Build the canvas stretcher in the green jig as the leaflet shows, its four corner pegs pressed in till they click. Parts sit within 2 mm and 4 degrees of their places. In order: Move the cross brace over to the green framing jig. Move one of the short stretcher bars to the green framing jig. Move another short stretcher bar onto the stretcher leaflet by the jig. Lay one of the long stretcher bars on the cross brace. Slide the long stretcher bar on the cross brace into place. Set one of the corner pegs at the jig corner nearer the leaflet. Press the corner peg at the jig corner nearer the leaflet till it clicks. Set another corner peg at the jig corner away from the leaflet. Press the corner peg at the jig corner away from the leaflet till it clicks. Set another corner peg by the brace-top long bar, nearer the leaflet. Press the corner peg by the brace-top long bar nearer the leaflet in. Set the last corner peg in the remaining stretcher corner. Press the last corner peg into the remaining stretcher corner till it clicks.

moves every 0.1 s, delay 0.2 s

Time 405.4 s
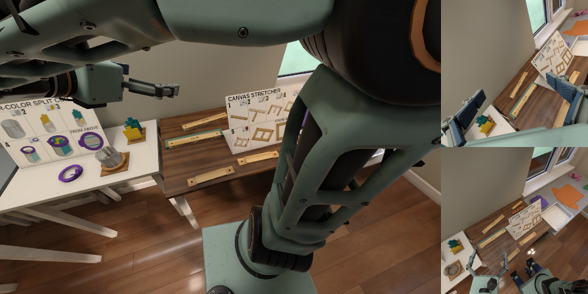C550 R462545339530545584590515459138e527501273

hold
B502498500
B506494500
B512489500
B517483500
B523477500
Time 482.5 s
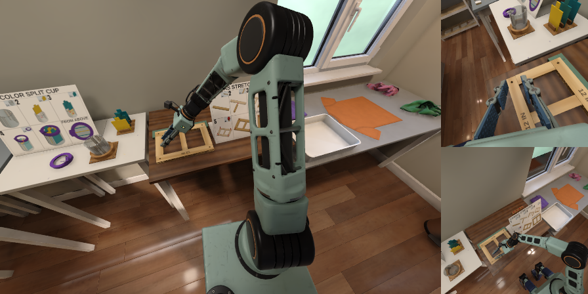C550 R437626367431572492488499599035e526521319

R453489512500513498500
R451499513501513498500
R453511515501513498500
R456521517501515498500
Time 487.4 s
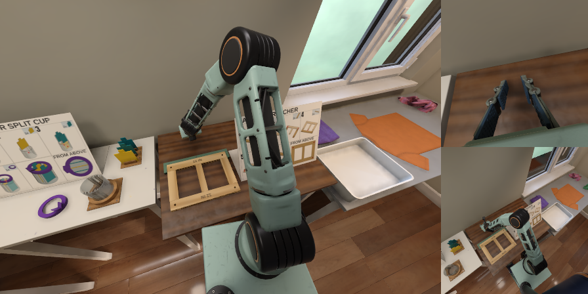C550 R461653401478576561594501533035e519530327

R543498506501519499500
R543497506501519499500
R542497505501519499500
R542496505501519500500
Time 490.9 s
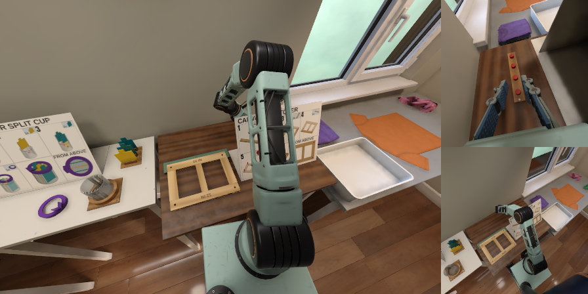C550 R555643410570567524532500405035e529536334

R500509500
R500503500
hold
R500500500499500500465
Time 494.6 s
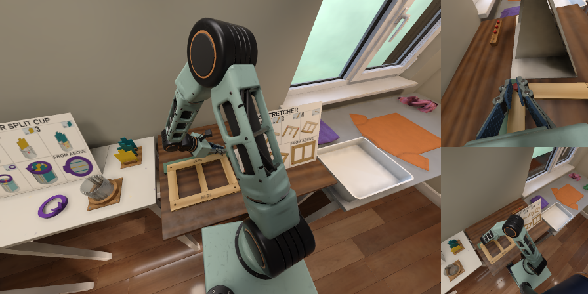C550 R505645363564567538551500414014e505525317

R500509500500500500510
R500506500
hold
hold
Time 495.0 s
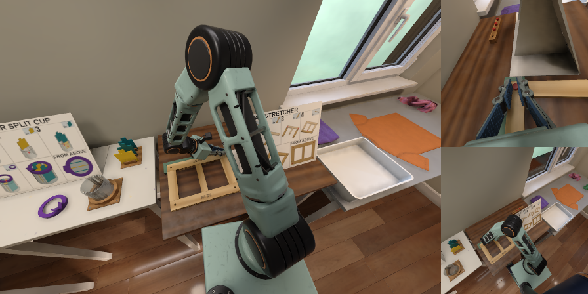C550 R505648363564567538551500414017e504528319

R500499500
R500493500
R500488500500500500476
R501490500
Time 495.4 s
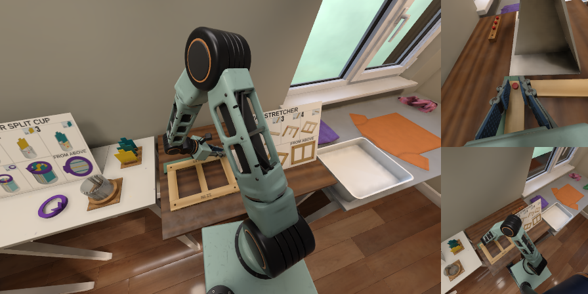C550 R505649363564567538551500414024e504528319

hold
hold
R499502500
R499507500
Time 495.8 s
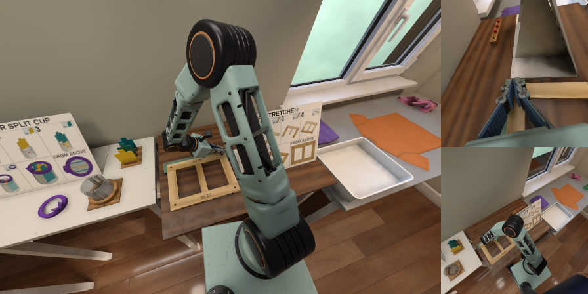C550 R505645363564567538551500414000e505525317

R500512500
R500514500e498510509
R500515499
R500514499
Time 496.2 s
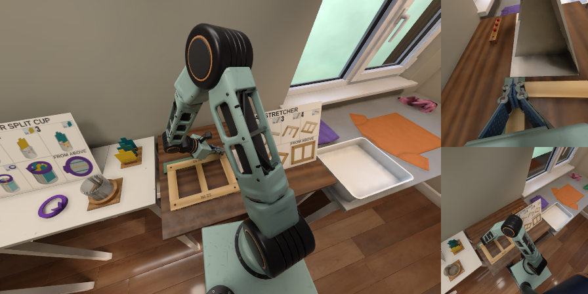C550 R505648364564567538551500414000e504527319

hold
hold
R500505500
R500499500
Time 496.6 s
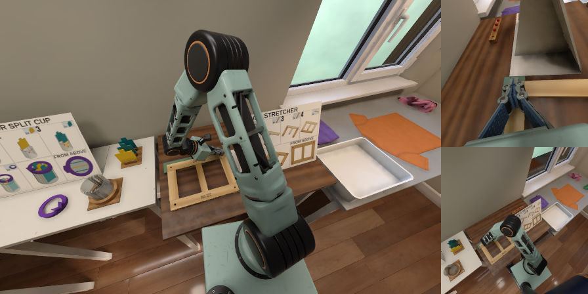C550 R505649364565565539551501414000e503529321

R500490500
R501481503499500501529
R507482515499501501500
R515490530500503501500
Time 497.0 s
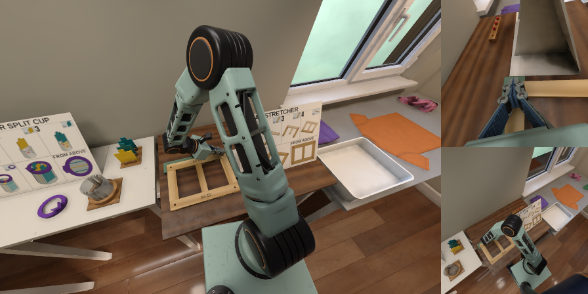C550 R505647363564567538551500414000e505527319

R523495539500504501500
R527497541499504501500
R531498540500503501500
R532499538500503501500
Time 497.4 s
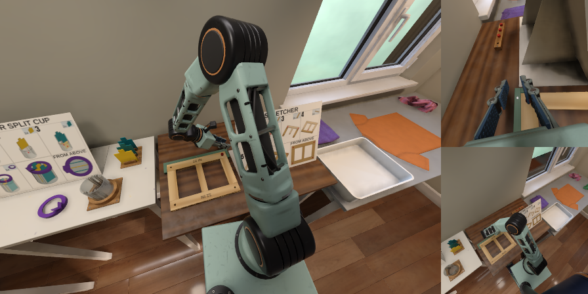C550 R511642374564568535548500412035e511525319

R536498536500503500500
R538499534501503500500e520507512
R540499531501503500500
R541499529501503500500
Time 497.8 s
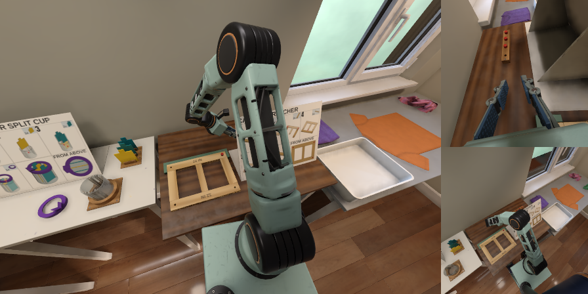C550 R525641391565569530543499410035e518528325

R542500526501503500500
R545500524501503499500
R544499521501502499500
R543499518501502499500
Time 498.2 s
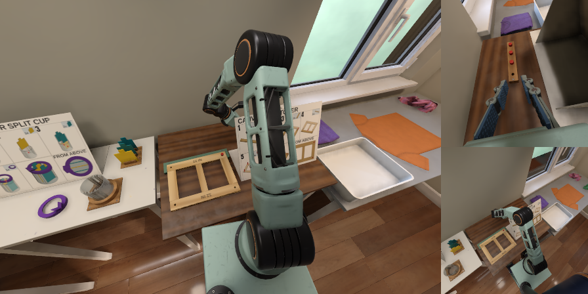C550 R544641404567569527538500407035e526531330

R535499513
R526500508500501499500
R512500503
hold
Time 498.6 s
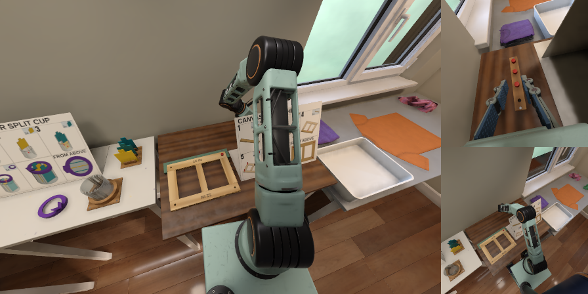C550 R562640412569568525535500406035e533534332

hold
hold
R499510500501500500500
R499519501
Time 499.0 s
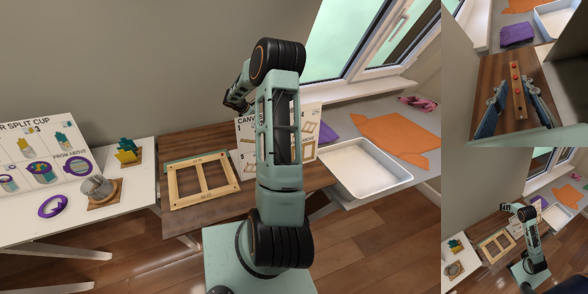C550 R565640413569568525534499406035e534535333

R499522501e502512509
R500517500
R501510499
hold
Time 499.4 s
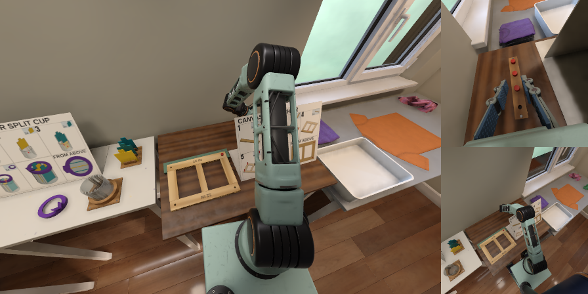C550 R565647413569568525534500406035e534538335

hold
R500500500500500501465
hold
hold
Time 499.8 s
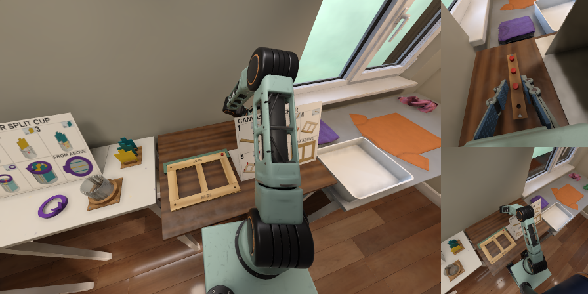C550 R565649413569568525534500406035e534540337

hold
hold
hold
R500497500
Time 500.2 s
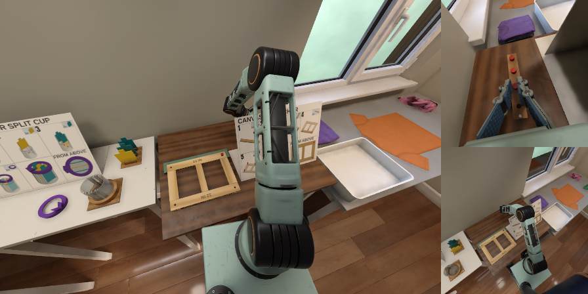C550 R565649413569568525534500406014e534540336

R500487501
R497478499
R482480493
R466488486500499499500
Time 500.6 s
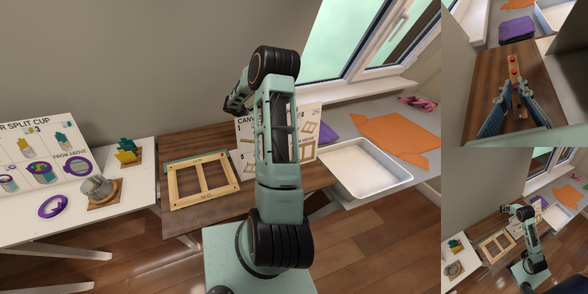C550 R565647413569568525534500406014e534538335

R456495481500495499500
R452498478500491499500
R450498476500486499500
R451499476500483499500e485484483
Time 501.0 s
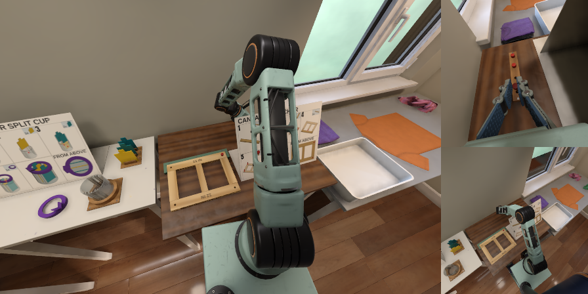C550 R552641408568568528538501407014e529532331

R450500475500482500500e488485482
R452501475500482500500
R451500475500481500500
R451500474499482500500
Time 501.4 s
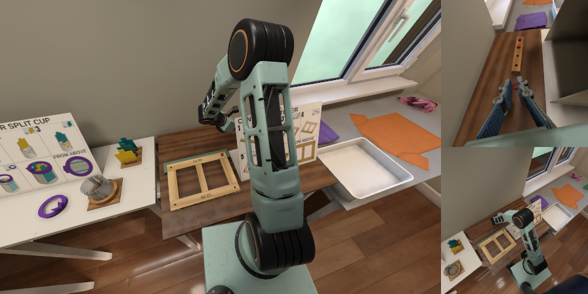C550 R530640397560566545559501419014e521525323

R452501473499482500500
R453501474500482500500
R452500473500482500500
R452500472499482500500
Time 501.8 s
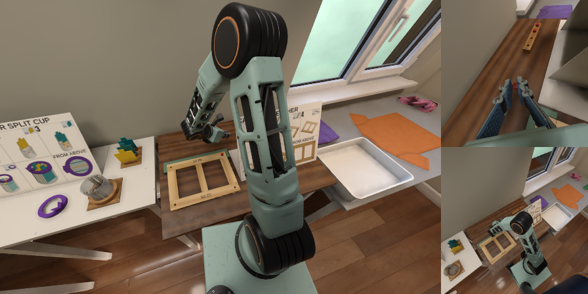C550 R509640386545566560579501439014e515521316

R454501472499482500500
R454501471499481501500e492496491
R454500471499481501500
R453500470499481500500
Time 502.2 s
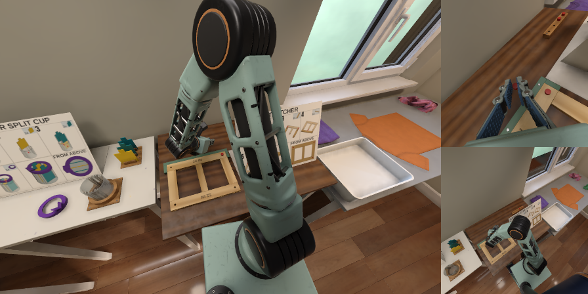C550 R488640374527566570593500463014e509518310

R453500469499481500500
R454500469499481500500
R455500469499481501500
R458500470499483501500
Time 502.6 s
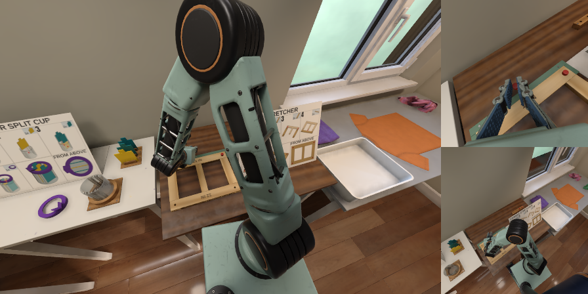C550 R468641361507567574600500491014e505517306

R466500475499486500500
R477500483499489500500
R489500492
hold
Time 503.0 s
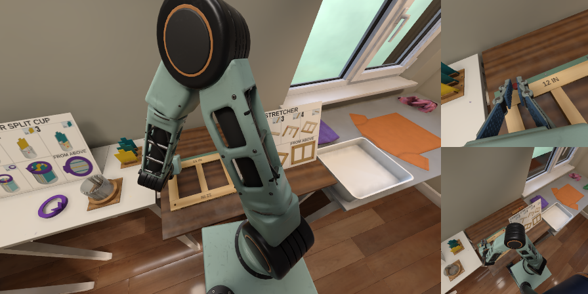C550 R450640348488567573599500516014e501517302

R499500500
hold
R499501499
R494505496
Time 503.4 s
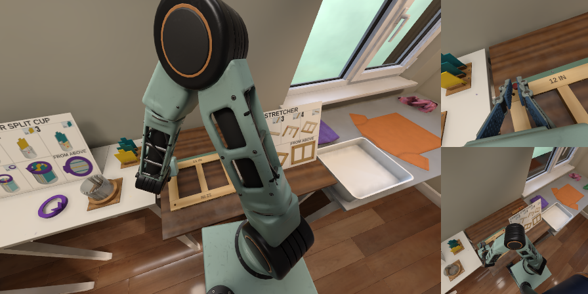C550 R447640346484568572598501521014e500517302

R489510494
R491511495
R496510498500499500500
R499508500
